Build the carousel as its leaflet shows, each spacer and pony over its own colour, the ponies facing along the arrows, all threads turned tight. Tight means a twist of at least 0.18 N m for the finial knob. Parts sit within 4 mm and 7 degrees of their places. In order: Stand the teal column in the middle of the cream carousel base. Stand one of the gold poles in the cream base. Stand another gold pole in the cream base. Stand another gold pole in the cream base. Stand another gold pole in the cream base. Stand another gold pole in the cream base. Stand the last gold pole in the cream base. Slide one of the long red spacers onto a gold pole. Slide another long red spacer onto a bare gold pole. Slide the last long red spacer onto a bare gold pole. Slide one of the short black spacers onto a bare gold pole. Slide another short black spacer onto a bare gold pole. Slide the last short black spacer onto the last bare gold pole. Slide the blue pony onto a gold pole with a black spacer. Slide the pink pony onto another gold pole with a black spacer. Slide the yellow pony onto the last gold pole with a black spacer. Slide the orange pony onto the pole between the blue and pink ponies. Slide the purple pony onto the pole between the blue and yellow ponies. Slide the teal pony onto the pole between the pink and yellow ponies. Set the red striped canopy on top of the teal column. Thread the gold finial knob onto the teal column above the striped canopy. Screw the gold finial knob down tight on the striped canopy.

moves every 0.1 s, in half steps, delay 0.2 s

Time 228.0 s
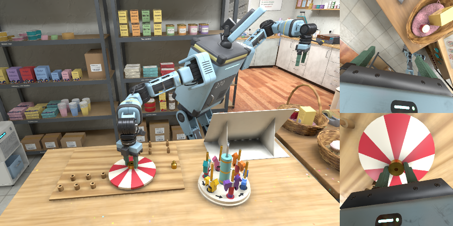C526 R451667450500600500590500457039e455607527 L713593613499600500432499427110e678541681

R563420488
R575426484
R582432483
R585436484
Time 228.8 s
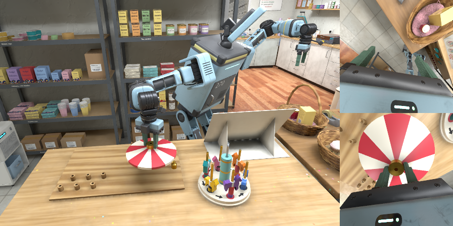C526 R481635445500600500590500456039e459599514 L713593613499600500432499427110e678541681

R594448482
R594450482
R594450482
R594452482
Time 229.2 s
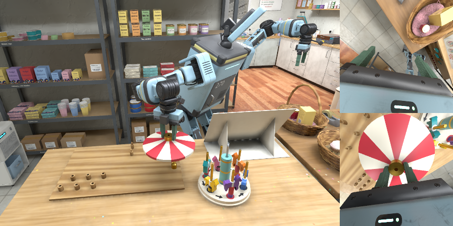C526 R502623441500600500590500456039e466593502 L713593613499600500432499427110e678541681

R596456481
R597458480
R598462482497500500500
R601466482
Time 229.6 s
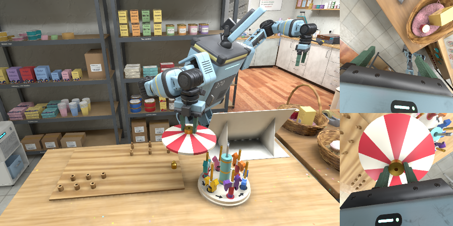C526 R523613437500600501590500457039e478585490 L713593613499600500432499427110e678541681

R603474481
R598488482500500500500
R588508484e562484466
R563526488e542494483
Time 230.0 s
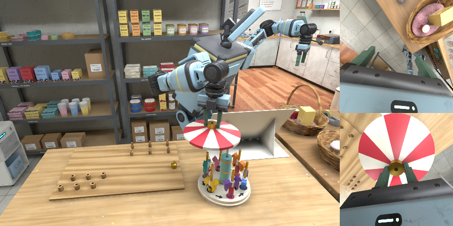C526 R545607433500600500590500456039e493576480 L713593613499600500432499427110e678541681

R532536493e517498492
R510526497
R500514500
hold
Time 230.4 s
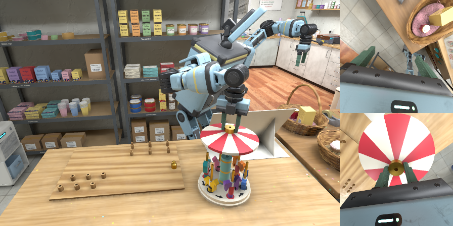C526 R557612431500600500590500456039e498576477 L714593613499600500432499427110e678541681

hold
hold
R501500502
R501504502
R501506502
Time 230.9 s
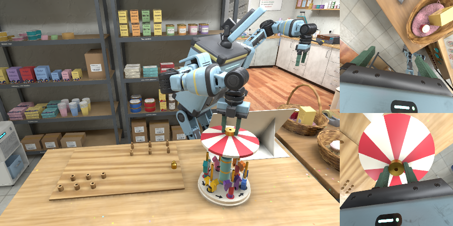C526 R557613431500600500590500456039e498576478 L714593613499600500432499427110e678541681

R498508501
R498510501
R500512500
R500510500
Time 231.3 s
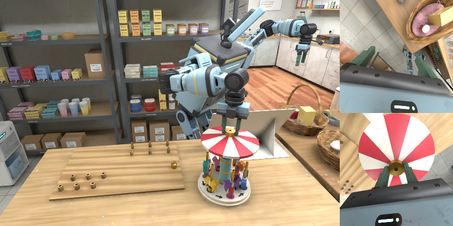C526 R557615431500600500590500456039e498577478 L714593613499600500432499427110e678541681

R500510500
R500508500
hold
R501500502
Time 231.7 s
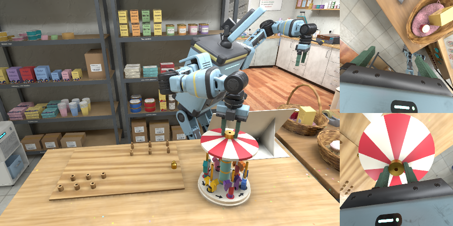C526 R557618431500600500590500456039e497577478 L713593613499600500432499427110e678541681

hold
hold
R501510502502500499500
R501528502
R501546502
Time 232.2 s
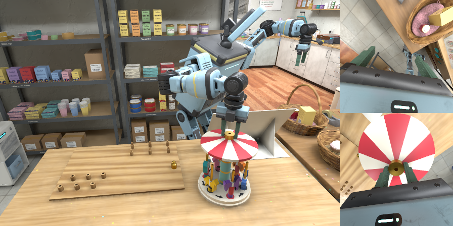C526 R557619431500600500590500456039e497577478 L713593613499600500432499427110e678541681

R501554502
R501550502
R501540502502500499515
R502522503
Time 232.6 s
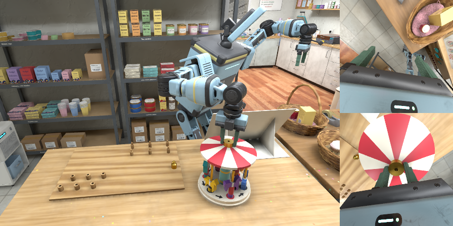C526 R557629431500600500590500456039e496580478 L713593613499600500432499427110e678541681

R501508502
hold
hold
hold
R500480500
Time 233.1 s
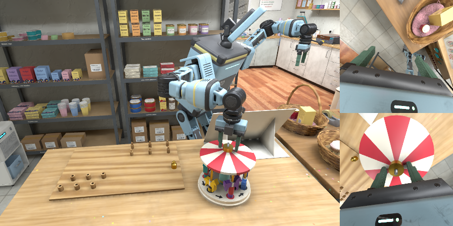C526 R557632431500600501590500456054e496580478 L714593613499600500432499427110e678541681

R497460500
R489452506500494500500
R474458515500488500492
R449474525500480500500
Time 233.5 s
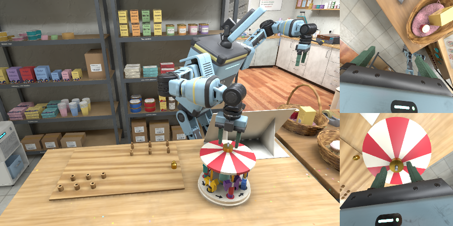C526 R556625431500600501591500458054e495579478 L714593613499600500432499427110e678541681

R427492537500472500500
R418508544500468500500
R416520545500466500500
R418530544500466500500
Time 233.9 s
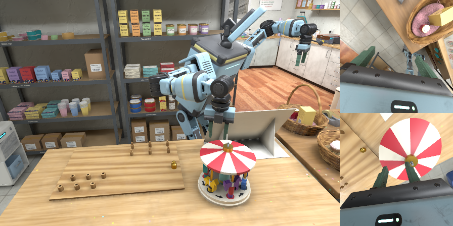C526 R542623439500600500597500476046e482583486 L713593613499600500432499427110e678541681

R419538543501466502500
R423544540501468502500
R425550541503470500500
R430558540502472499500
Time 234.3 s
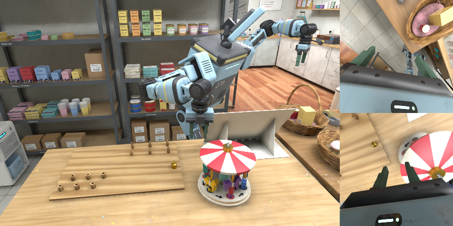C526 R524631448500600499600500502046e469594499 L714593613499600500432499427110e678541681

R435564536500474500500
R439570533500476500500
R446576528500478500500
R455584523501482502500e479512548
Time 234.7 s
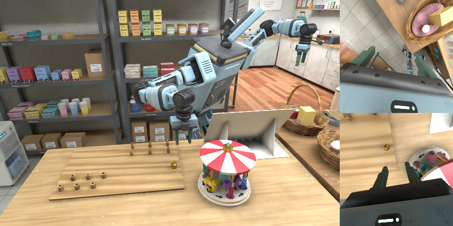C526 R509645456501600500598499522046e460602514 L713593613499600500432499427110e678541681

R466588518501486502500
R478582511500492500500
R489570506499496498500
R495540504
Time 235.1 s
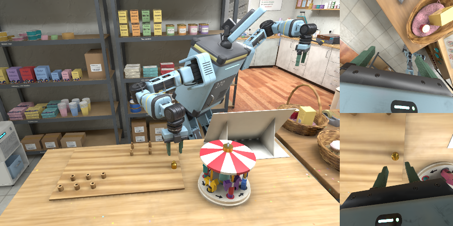C526 R502664460500600500595500533046e456605522 L713593613499600500432499427110e678541681

R498512501
hold
hold
R502508499
R503518500
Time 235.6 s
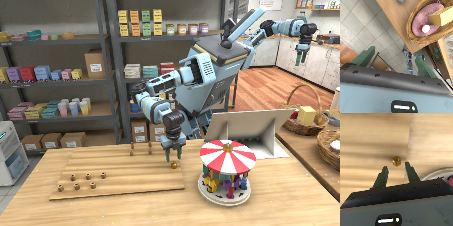C526 R501669461500600500594500533046e456606523 L714593613499600500432499427110e678541681

R501522502
R501520502
R501520502
R500520500
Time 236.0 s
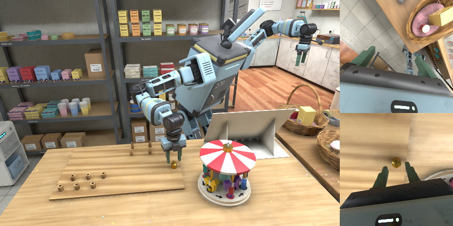C526 R501673461500600500594500533046e456606523 L714593613499600500432499427110e678541681

R500522500
R502520499
R500520500
R500518500
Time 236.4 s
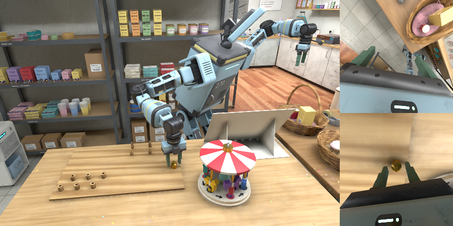C526 R501677461500600500594500533046e457607522 L714593613499600500432499427110e678541681

R500510500
hold
R500500500
hold
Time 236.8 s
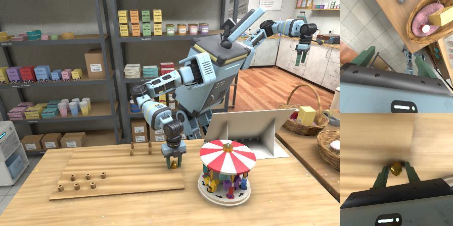C526 R501680461500600500594500533046e457607522 L714593613499600500432499427110e678541681

R500500500501500502460
R500500500501500502460
R500500500500500500464
hold
R500498500
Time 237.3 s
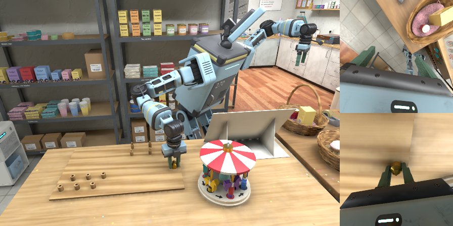C526 R501680461500600500594500533027e457607521 L714593613499600500432499427110e678541681

R500478500
R503452498500498500500
R512428493
R523414488500498500500
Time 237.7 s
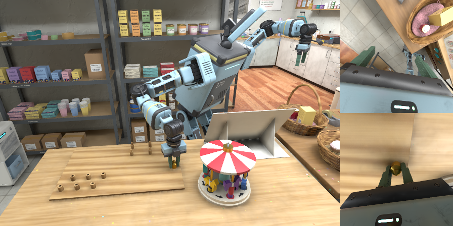C526 R501677461500600500594500533027e457606522 L713593613499600500432499427110e678541681

R536410481500496500500
R545414477501494502500
R551418472501492502500
R556422468500492500500
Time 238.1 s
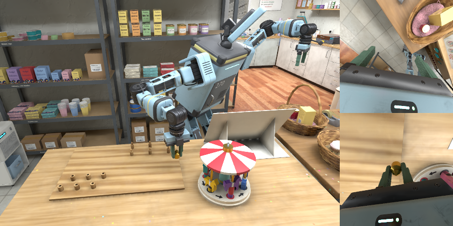C526 R507658457500600500593500536027e459603516 L713593613499600500432499427110e678541681

R562426466500492500500
R564430465500492500500
R567434463500492500500
R571438462500490500500
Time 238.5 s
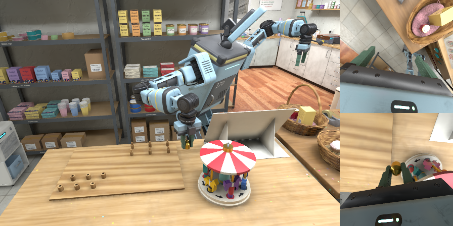C526 R520641451500600500591500542027e467597502 L713593613499600500432499427110e678541681

R573442461500490500500
R575446459500490500500
R576450458500490500500
R578456457500490500500
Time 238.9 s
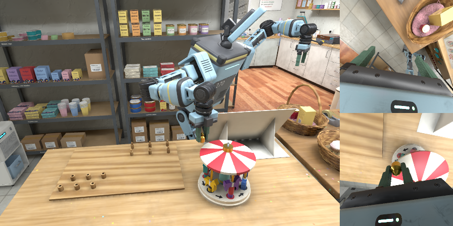C526 R536627442500600500588500548027e479586488 L714593613499600500432499427110e678541681

R576470458499490498500
R568486464497490500500e563468468
R545506477e542490479
R519518488500496500500
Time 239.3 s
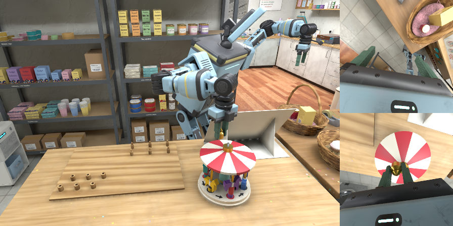C526 R553619433500600500584500555027e495576479 L714593613499600500432499427110e678541681

R504516495
hold
hold
hold
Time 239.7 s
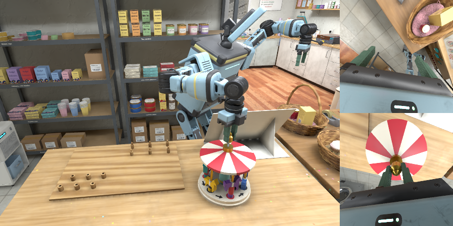C526 R557622431500600500582500557027e497576478 L713593613499600500432499427110e678541681

R500500500
R500504500499502498500
R500508500
R500510500
R500512500
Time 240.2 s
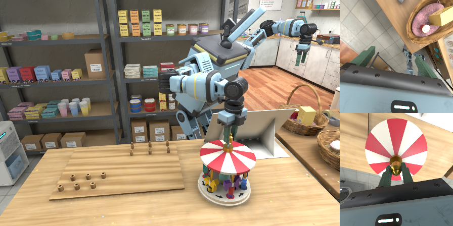C526 R557623431500600500583500556027e497576478 L714593613499600500432499427110e678541681

R500512500
R500512500
R500498500
hold
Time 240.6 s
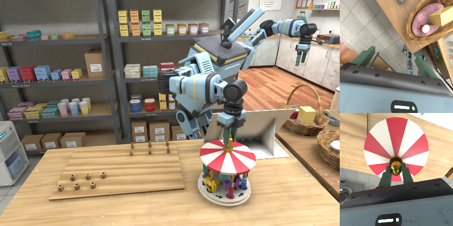C526 R557624431500600499583500556027e497577478 L713593613499600500432499427110e678541681

hold
hold
R500500500
hold
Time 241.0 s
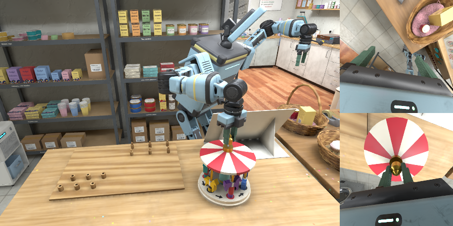C526 R557624431500600500583500556027e497577478 L714593613499600500432499427110e678541681

R500502500
R500504500
R500506500
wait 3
R503502500
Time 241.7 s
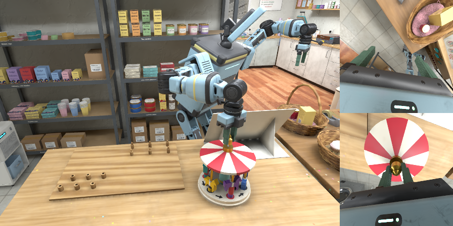C526 R557625431500600500583500556027e497577478 L713593613499600500432499427110e678541681

R501502502
R500504500
hold
R500504500
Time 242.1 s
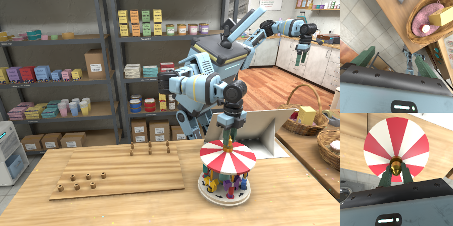C526 R557625431500600500583500556027e496577478 L713593613499600500432499427110e678541681

R500504500
R500506500
R500506500
hold
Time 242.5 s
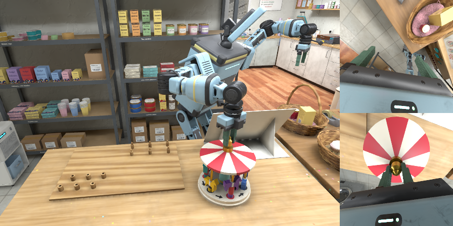C526 R557626430500600500583500556027e496577478 L713593613499600500432499427110e678541681

R502504499
R500506500
R500508500501500502500
hold
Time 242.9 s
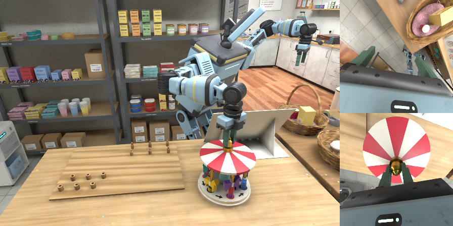C526 R557627430500600500583500556027e496577478 L713593613499600500432499427110e678541681

hold
R500506500
R497506500
hold
R500500500500500500500
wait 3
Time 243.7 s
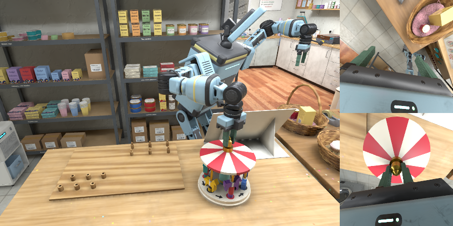C526 R557627430500600500583500556027e496577478 L714593613499600500432499427110e678541681

hold
R500500500500520500500
R500500500500544500500
R500500500500570500500
R500500500498592501500
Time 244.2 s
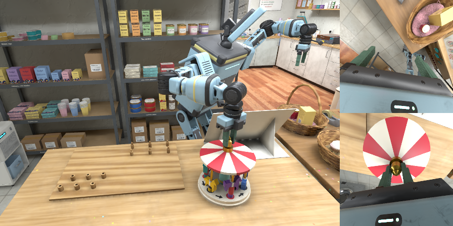C526 R557627430500600500588500547027e496577478 L714593613499600500432499427110e678541681

R502500499498600501500
R502500499498602501500e500504497
R502500499498604501500
R502500499498604501500
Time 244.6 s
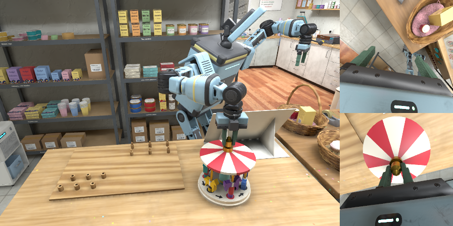C526 R557627430500600500598500481027e496577478 L713593613499600500432499427110e678541681

R502500499498602501500
R502500499498602501500
R503500498498604501500
R503500498498604501500e503500498
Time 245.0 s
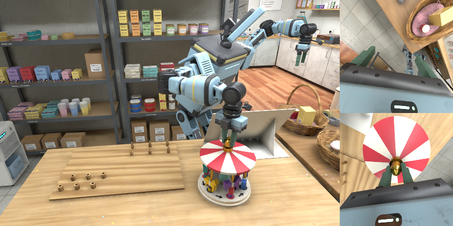C526 R556627431501600500556500417027e496576478 L713593613499600500432499427110e678541681

R503500498498604501500
R503500498498604501500
R505500496498604501500e503500498
R505500496498602501500
